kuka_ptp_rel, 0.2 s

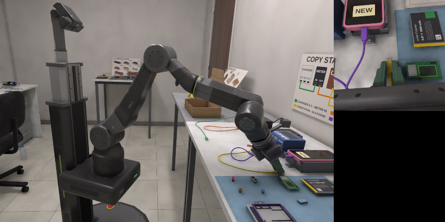R joints 3 42 61 22 46 -39, 761 -39 16, 53 24 -81, 41 -91 0, 11. Torso joints 277. Base. Camera 596 -755 382, -31 91 -27, 94 33 4

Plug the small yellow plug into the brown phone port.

PTP_REL {A1 -0.06, A2 -0.40, A3 -0.41, A4 -0.32, A5 0.71, A6 0.48}
GRIP(0.5)
